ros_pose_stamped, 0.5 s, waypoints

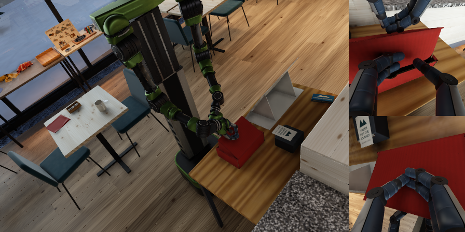R 538 1 977, 27 43 -86, 10 -90 -42, 0, tips 0 -4 145, 12 5 146, -12 4 146. L 452 -17 944, 86 -29 -42, -32 -95 0, 19, tips 0 20 145, 12 -13 145, -12 -19 147. Base. Camera 1296 -563 2102, -70 25 -66, 56 77 -30
right_pose: {position: {x: 0.5377, y: 0.0009, z: 0.9770}, orientation: {x: -0.965, y: -0.019, z: -0.142, w: 0.221}}
right_gripper: {position: 0.0000}
right_thumb: {thumb_x: 0.0000, thumb_y: -0.0038, thumb_z: 0.1446}
right_index: {index_x: 0.0115, index_y: 0.0051, index_z: 0.1459}
right_middle: {middle_x: -0.0115, middle_y: 0.0042, middle_z: 0.1461}
left_pose: {position: {x: 0.4519, y: -0.0167, z: 0.9445}, orientation: {x: 0.831, y: -0.139, z: 0.531, w: 0.087}}
left_gripper: {position: 0.0187}
left_thumb: {thumb_x: 0.0000, thumb_y: 0.0198, thumb_z: 0.1454}
left_index: {index_x: 0.0115, index_y: -0.0126, index_z: 0.1445}
left_middle: {middle_x: -0.0115, middle_y: -0.0194, middle_z: 0.1466}
base: {forward: 0.0000, left: 0.0000, turn_left: 0.000}

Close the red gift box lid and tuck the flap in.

right_pose: {position: {x: 0.5221, y: -0.0002, z: 0.9570}, orientation: {x: -0.964, y: -0.020, z: -0.147, w: 0.219}}
right_thumb: {thumb_x: 0.0000, thumb_y: -0.0021, thumb_z: 0.1447}
right_index: {index_x: 0.0115, index_y: 0.0033, index_z: 0.1451}
right_middle: {middle_x: -0.0115, middle_y: 0.0031, middle_z: 0.1457}
left_pose: {position: {x: 0.4188, y: -0.0112, z: 0.9395}, orientation: {x: 0.832, y: -0.138, z: 0.530, w: 0.087}}
left_gripper: {position: 0.0296}
left_thumb: {thumb_x: 0.0000, thumb_y: 0.0207, thumb_z: 0.1454}
left_index: {index_x: 0.0115, index_y: -0.0292, index_z: 0.1476}
left_middle: {middle_x: -0.0115, middle_y: -0.0209, middle_z: 0.1465}
base: {forward: 0.0001, left: -0.0001, turn_left: 0.000}
